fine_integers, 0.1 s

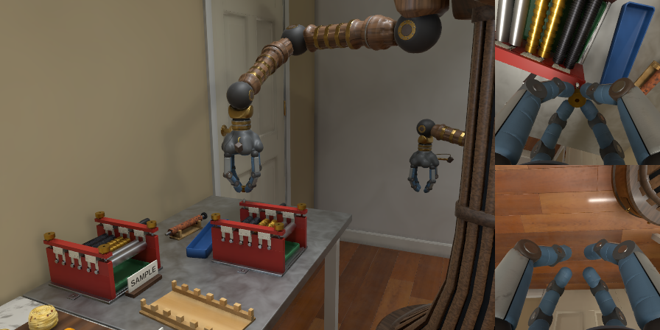R 421 -357 725, 0 -1 -100, 32 95 -1, 31, tips 0 -25 178, 26 0 179, 0 26 178, -26 0 179. L 375 672 941, 0 0 -100, -12 99 0, 20, tips 0 19 178, 20 0 179, 0 -20 178, -20 0 178. Base. Camera -685 1362 1309, 81 -54 -23, -56 -83 -3
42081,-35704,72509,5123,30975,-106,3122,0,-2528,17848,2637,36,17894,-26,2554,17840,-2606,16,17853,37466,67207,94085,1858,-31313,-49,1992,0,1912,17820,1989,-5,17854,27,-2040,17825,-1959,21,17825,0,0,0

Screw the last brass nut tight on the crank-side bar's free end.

42065,-35699,72522,5123,30972,-107,3123,0,-2560,17839,2673,1,17906,-33,2538,17836,-2603,-27,17865,37468,67156,93698,1826,-31314,-50,513,0,1027,17338,500,-96,17059,31,-764,17218,-571,89,17047,-2,7,-2
